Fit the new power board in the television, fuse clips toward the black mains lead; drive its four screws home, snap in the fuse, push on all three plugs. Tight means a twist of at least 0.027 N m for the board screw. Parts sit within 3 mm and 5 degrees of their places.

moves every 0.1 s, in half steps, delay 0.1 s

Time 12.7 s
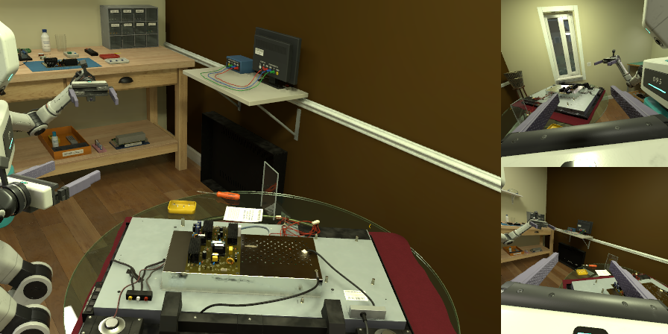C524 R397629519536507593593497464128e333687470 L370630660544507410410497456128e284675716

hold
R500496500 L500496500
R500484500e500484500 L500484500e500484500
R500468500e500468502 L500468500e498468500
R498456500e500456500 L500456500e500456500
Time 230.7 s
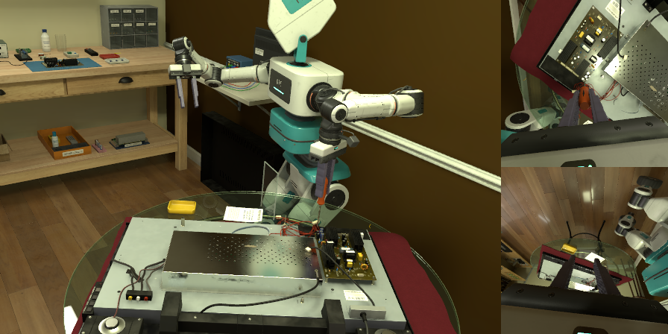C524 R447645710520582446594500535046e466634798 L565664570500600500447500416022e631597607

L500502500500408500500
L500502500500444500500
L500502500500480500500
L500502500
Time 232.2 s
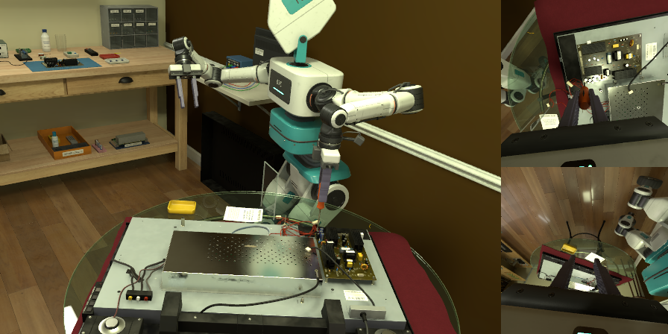C524 R447645710520582446594500535046e466634798 L565668570500600500498500400022e630595607

L500508500
L500510500
L500512500500506500500
L500510500500546500500e503514497
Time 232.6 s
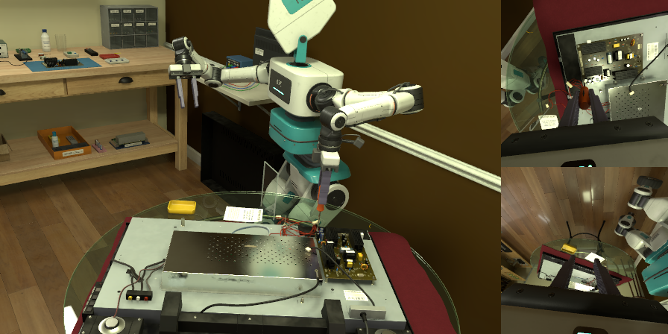C524 R447645710520582446594500535046e466634798 L566669570500600500497500400022e630595607

L500510500500588500500e505518497
L500510500500606500500e503516497
L500510502500610500500e501516496
L500510502500612500500
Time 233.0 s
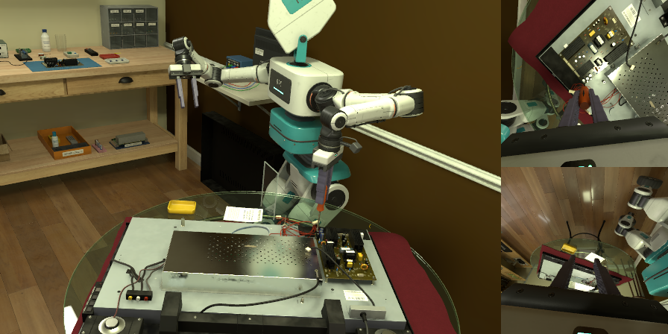C524 R447645710520582446594500535046e466634798 L565669570500600500431500427022e631598606

L502510500500612498500
L502510500500612498500
L502510500500612498500e501514496
L502510500500612500500e504516499
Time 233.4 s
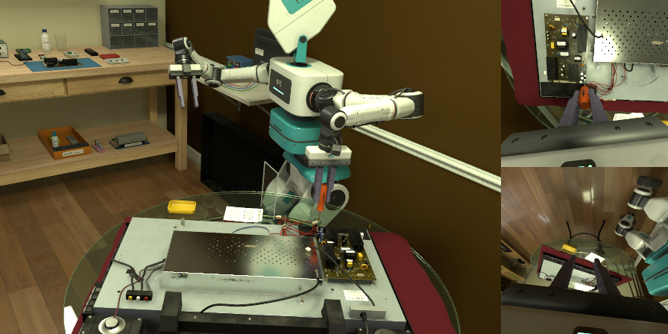C524 R447645711520582446594500535046e466634798 L565669570500600499400500502022e632600606

L502510500500612500500e500512498
L502510499500612498500e502512499
L500510498500612498500e499512496
L500510498500612498500e499512496
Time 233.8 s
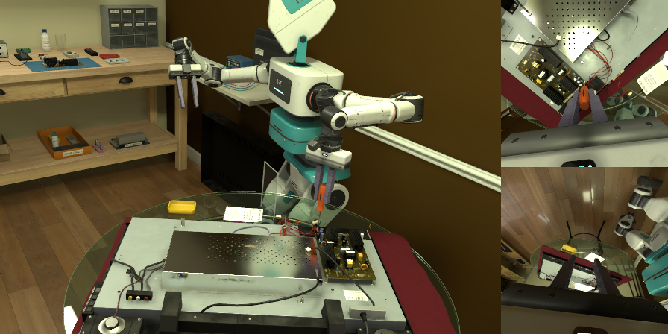C524 R447645711520582446594500535046e466634798 L566669570500600500434500575022e632603606

L500512500500612498500
L502512500500612498500
L502514499500612498500
L502514499502612499500e500510498
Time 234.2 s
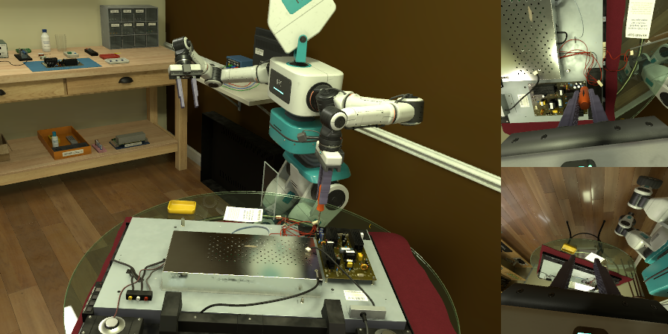C524 R447645711520582446594500535046e466634798 L566670570500600499511501599022e632604606

L500516498500612498500e499516496
L500516500500612498500
L500518500500614498500
L500518498500614498500
